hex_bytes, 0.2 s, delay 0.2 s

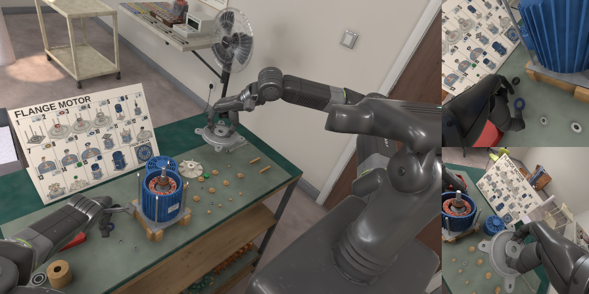R 92 533 744, 0 100 0, -91 0 41, 37, tips 16 21 124, 24 72 125, 6 73 125, -10 43 56, -22 42 51. L -207 776 531, 10 99 2, 19 1 -98, 24, tips 16 -20 107, 17 -72 108, 7 -45 65, -10 -41 57, -22 -41 51. Base. Camera 1664, 11 62 77, 99 -17 0

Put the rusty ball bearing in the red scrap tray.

800800800800800800C498138008008008008008008008008008008008008008008E67E45B57F37CB7CFBC280080080080080080080080982680180081180F80C829800800800
